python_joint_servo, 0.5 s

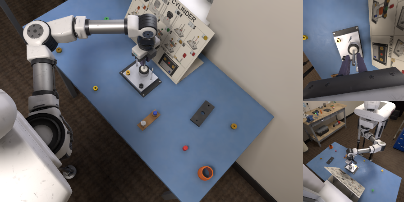R joints -63 99 84 104 80 94 48, 723 84 128, 1 -1 -100, 100 -1 1, 20. Torso joints 631. Base. Camera 304 -289 1021, 32 23 -92, 72 -69 8
arm.servo_j([-1.099, 1.724, 1.458, 1.822, 1.394, 1.633, 0.839])
arm.gripper.move(0.020)
torso.move(0.631)
base.move(0.000, 0.000, 0.000)

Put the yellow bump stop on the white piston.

arm.servo_j([-1.194, 1.781, 1.357, 1.887, 1.303, 1.698, 0.843])
arm.gripper.move(0.024)
